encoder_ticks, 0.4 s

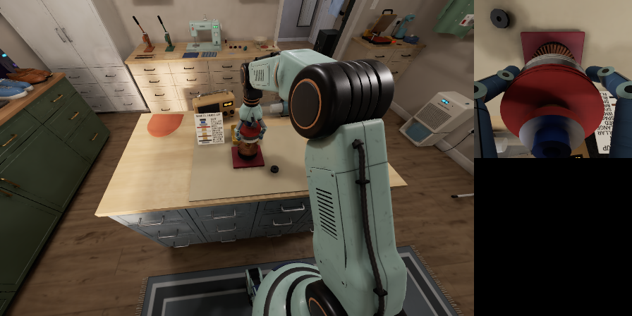R joints -9 32 75 -1 67 -50, 571 90 185, 0 0 -100, 51 86 0, 95, tips 0 -56 147, 47 27 147, -48 28 146. Torso joints 300. Base. Head -6 51. Camera 46 202 667, 62 -7 -78, -11 -99 0
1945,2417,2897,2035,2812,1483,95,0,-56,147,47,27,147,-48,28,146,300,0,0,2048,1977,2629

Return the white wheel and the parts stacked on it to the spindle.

1945,2429,2915,2035,2781,1484,80,0,-45,146,32,20,146,-33,19,145,300,0,0,2048,1977,2629
